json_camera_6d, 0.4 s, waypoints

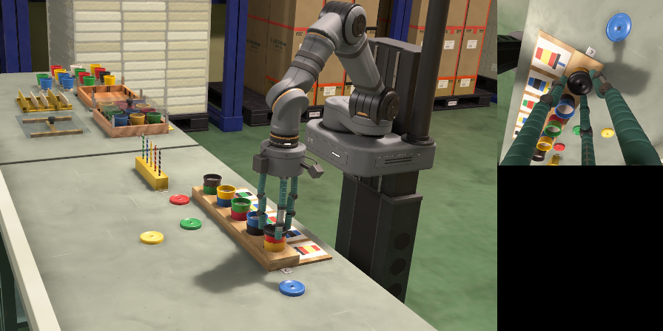R 63 140 1456, -7 94 33, 11 34 -93, 54. Base. Camera 706, 6 -94 -34
{"arm": {"position": [0.063, 0.140, 1.456], "rotation": [0.991, 0.025, 0.130, 0.114, 0.337, -0.934], "gripper": 0.054}, "base": [0.000, 0.000, 0.000]}

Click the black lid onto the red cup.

{"arm": {"position": [0.063, 0.141, 1.456], "rotation": [0.992, 0.019, 0.128, 0.114, 0.337, -0.934], "gripper": 0.069}, "base": [0.000, 0.000, 0.000]}
